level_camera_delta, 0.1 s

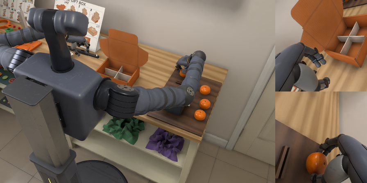R 302 964 1164, 25 94 23, -69 0 73, 48, tips 15 14 125, 24 77 125, 7 77 125, -10 41 59, -21 40 54. L -298 843 1171, 12 99 7, -87 14 -47, 31, tips 15 -24 124, 24 -70 125, 7 -70 125, -10 -40 66, -21 -39 60. Base. Camera 1815, 1 70 71, 100 -2 0

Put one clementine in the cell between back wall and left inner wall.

R493460495500500500485t501512499i499494499m500494498r500501499l500500499 L500500500500500500499t500500500i500500500m500500500r500500500l500500500 B500500500
